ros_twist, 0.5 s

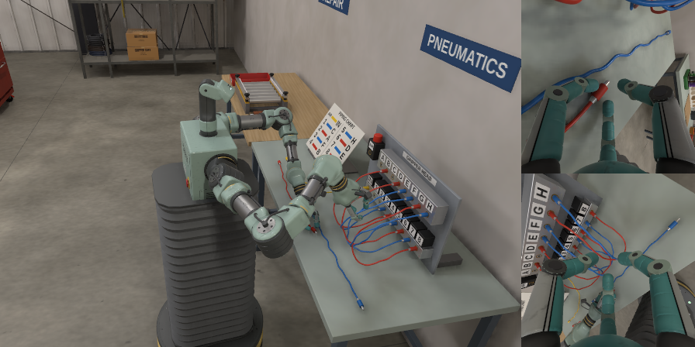R 451 -433 327, 61 0 -79, -79 0 -61, 32, tips 0 -24 146, 21 12 147, -20 12 147. L 447 -137 31, 12 -76 -63, 10 -63 77, 31, tips 0 24 147, 21 -12 146, -21 -12 147. Base. Camera -202 -1344 1112, 27 81 -52, 96 -29 4

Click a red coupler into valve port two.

right_twist: {linear: {x: 0.000, y: 0.000, z: 0.000}, angular: {x: 0.00, y: 0.00, z: 0.00}}
right_gripper: {position: 0.031}
right_thumb: {thumb_x: 0.000, thumb_y: 0.000, thumb_z: 0.000}
right_index: {index_x: 0.000, index_y: 0.000, index_z: 0.000}
right_middle: {middle_x: 0.000, middle_y: 0.000, middle_z: 0.000}
left_twist: {linear: {x: 0.000, y: 0.000, z: -0.012}, angular: {x: 0.00, y: 0.00, z: 0.00}}
left_gripper: {position: 0.023}
left_thumb: {thumb_x: 0.000, thumb_y: -0.009, thumb_z: -0.001}
left_index: {index_x: -0.008, index_y: 0.004, index_z: -0.002}
left_middle: {middle_x: 0.010, middle_y: 0.006, middle_z: -0.004}
cmd_vel: {linear: {x: 0.000, y: 0.000}, angular: {z: 0.000}}
